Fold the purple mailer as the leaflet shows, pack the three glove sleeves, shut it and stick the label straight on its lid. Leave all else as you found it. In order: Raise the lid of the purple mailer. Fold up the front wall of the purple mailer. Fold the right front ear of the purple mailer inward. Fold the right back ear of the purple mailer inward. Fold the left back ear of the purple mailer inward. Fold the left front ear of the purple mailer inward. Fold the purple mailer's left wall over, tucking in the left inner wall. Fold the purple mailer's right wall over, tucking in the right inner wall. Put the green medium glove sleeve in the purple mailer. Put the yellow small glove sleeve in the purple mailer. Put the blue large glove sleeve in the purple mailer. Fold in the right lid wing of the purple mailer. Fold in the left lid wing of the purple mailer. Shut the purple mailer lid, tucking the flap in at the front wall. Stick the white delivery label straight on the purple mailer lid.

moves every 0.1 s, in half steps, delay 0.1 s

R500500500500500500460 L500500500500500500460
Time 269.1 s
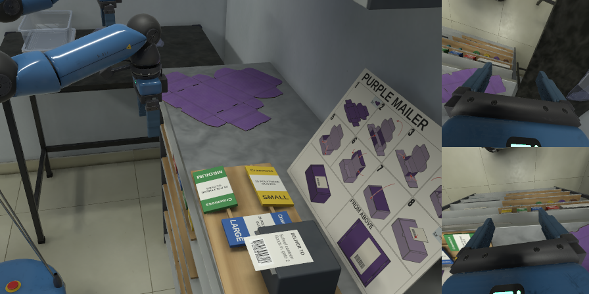C533 R460640482500600500466500594094e399587431 L415620593500600500466500594094e362585538

R494498494500506500460 L502500489502494497460
R486494482500518500460 L509502475507482493460
R474490467500534500500 L514506455508466491500
R462486452500548500460 L520506435503452492460
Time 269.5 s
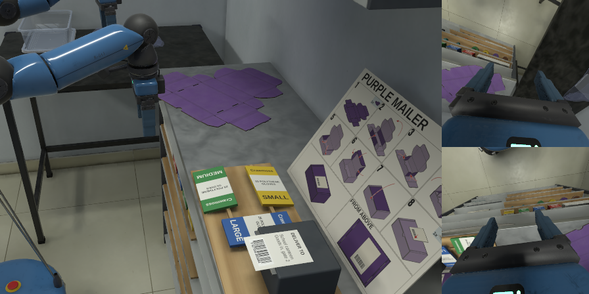C533 R457639478500600500479500598066e396589428 L417621588504600504453498588073e359588533

R455486443500556500460 L523508422499444494460
R454484442500558500460 L526510417495442497460
R454484442500560500469 L528510418495440497468
R454486442499560502500 L527510420495440497500
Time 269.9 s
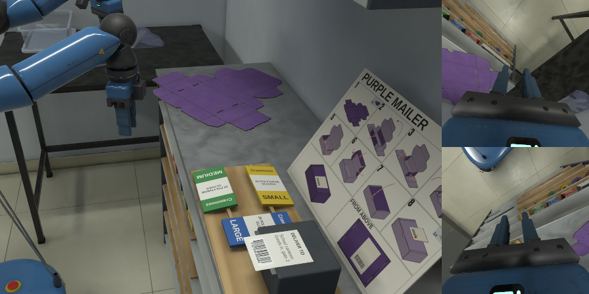C533 R449636467501600500517500598021e388593420 L422623572505600504423501564022e358590526

R454486442500560500500 L527512420492440497500
R452484441501560498500 L528510418491438499500
R452484441503560499500 L526510417493438500500
R452484441504560498500 L526510417494440501500
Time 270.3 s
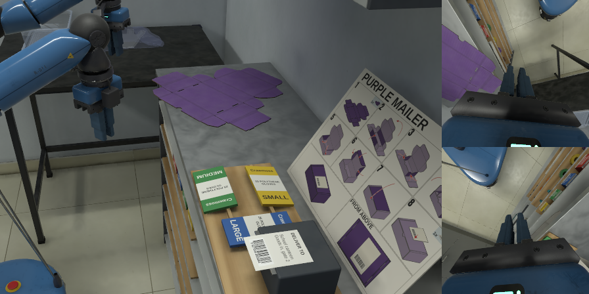C533 R437632453501600501564498577012e373596408 L428625552504600502402504517012e357592518

R454486442504560498500 L527510420494440501500
R455486443504558498500 L526510422496442502500
R463488453503550499500 L523508434496450502500
R472490466501536498500 L515506453496464502500
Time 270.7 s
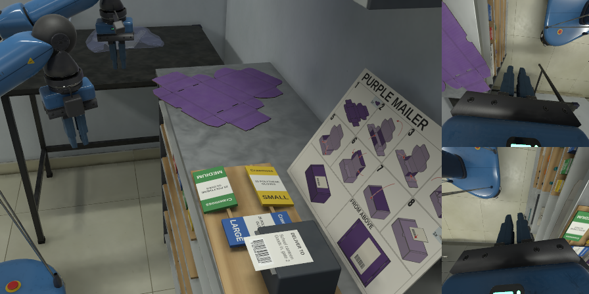C533 R428629441504600503590495543012e360595400 L434628535502600501403502475012e359592514

R484494480500522500500 L510504473496478502500
hold
L500500500500498500500
hold
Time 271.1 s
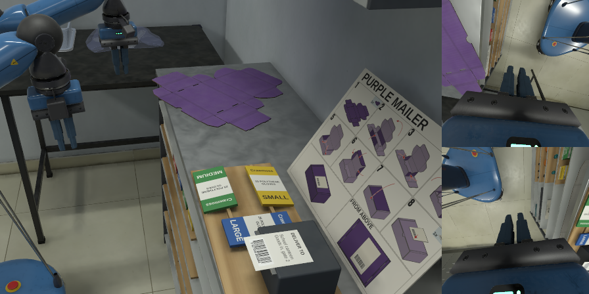C533 R426628438505600503594494534012e357595398 L435628532501600500406501466012e360591514

hold
B501501500
B504504499
B509507498
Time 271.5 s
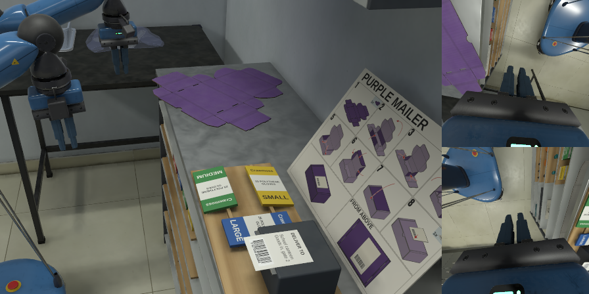C533 R426628439505600503594494534012e358595399 L435628532501600500406501466012e361591514

B513511497
B517515497
B522518496
B525521495
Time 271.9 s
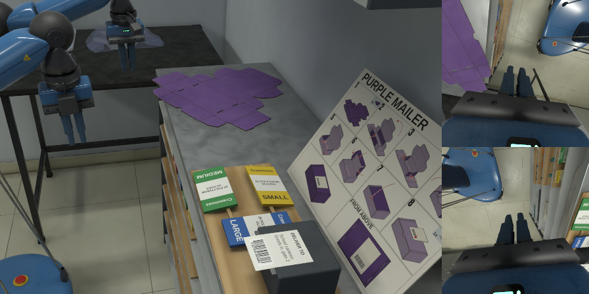C533 R431628446505600503594494533012e362595407 L441628540501600500406501467012e366591522

L502500501 B528524494
B531526494
B534528493
B535530492
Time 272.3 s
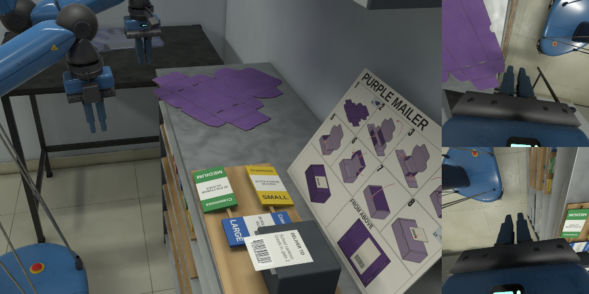C533 R438628458505600503595494532012e368595418 L450628551501600500405501468012e373591533

B537531492
B539532493
B539533492
R500500500 B539533492
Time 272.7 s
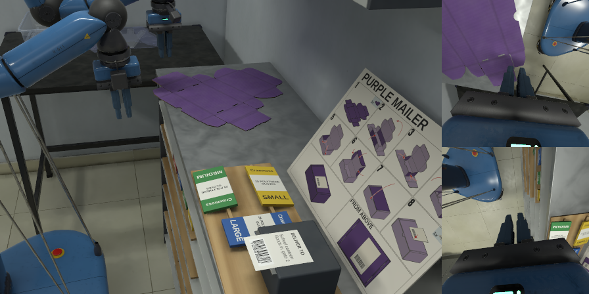C533 R451628476505600503596495529012e381595440 L465628569501600500404501471012e389591555

B539532492
B538532492
B536531492
B535529493
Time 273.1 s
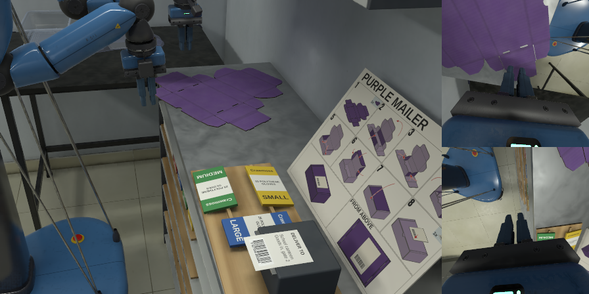C533 R461628490505600503596495527012e389595453 L478628583501600500404501473012e400591568

B533527494
B530525494
B526523494
B523520495
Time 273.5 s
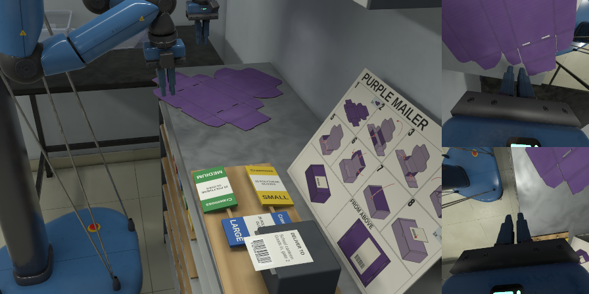C533 R471628504505600502597495525012e398595469 L490628596501600500403501475012e412591583

B519516496
B516513497
B511510498
B507506499
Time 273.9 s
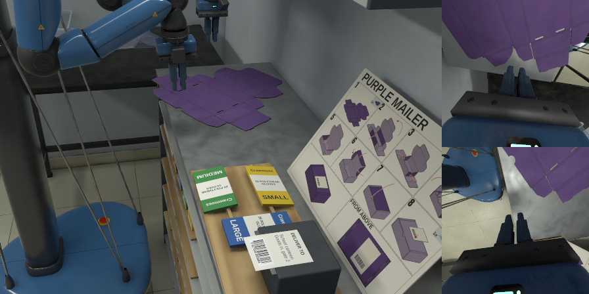C533 R477628511505600502597495524012e404595478 L497628603501600500403501476012e419591592

hold
hold
hold
R498504499 L498502499
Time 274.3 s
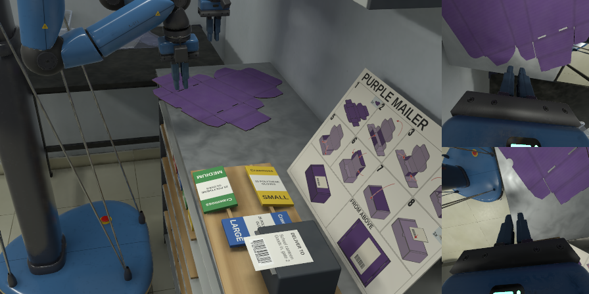C533 R478628512505600503597495524012e406595480 L497628604501600500403501476012e421591594

R500518500e500518500 L500518500e500518500
R502534501e500536500 L501536503e500536500
R502544501e500544500 L502546501e500544500
R502548501e498542499 L502548501e500542500
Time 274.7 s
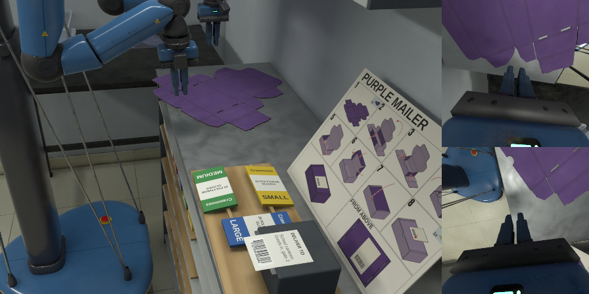C533 R478635512505600503597495524012e405601480 L497635604501600500403501476012e420597594

R498546499e498540499 L500544500e500542500
R496536498e500542500 L498534499e500540500
R498518499e504532502 L498518499e502530501
hold
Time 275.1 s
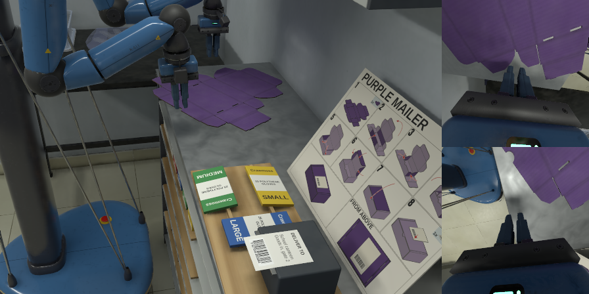C533 R477643512505600503597495524012e405610480 L497643604501600500403501476012e421606594

hold
hold
hold
hold
E490503
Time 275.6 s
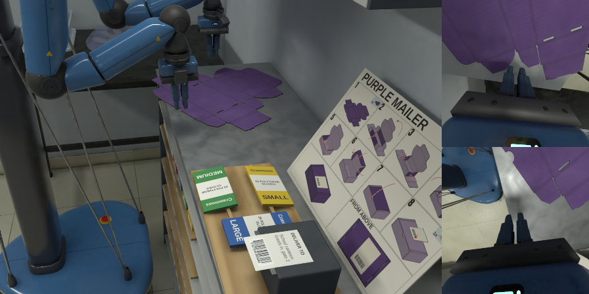C533 R478643512505600503597495524012e406610480 L497643604501600500403501476012e421606594

E466509
E439516
E424519
E432518
